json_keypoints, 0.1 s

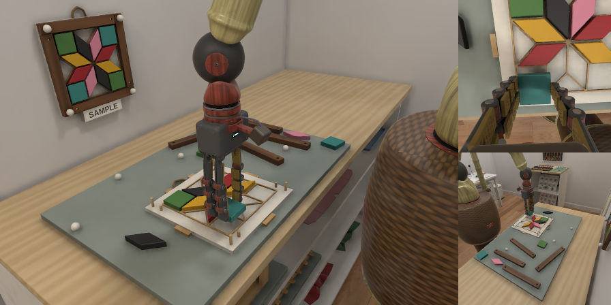R 390 262 82, 0 -1 -100, 6 -100 1, 48. Base. Camera 17 668 477, 59 -66 -46, -76 -65 -4
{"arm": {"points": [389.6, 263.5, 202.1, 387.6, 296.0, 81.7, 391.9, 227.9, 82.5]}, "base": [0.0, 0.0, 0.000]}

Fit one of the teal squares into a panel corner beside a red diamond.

{"arm": {"points": [390.7, 266.5, 190.2, 388.8, 295.5, 70.1, 392.8, 236.4, 70.3]}, "base": [0.0, -0.1, 0.000]}
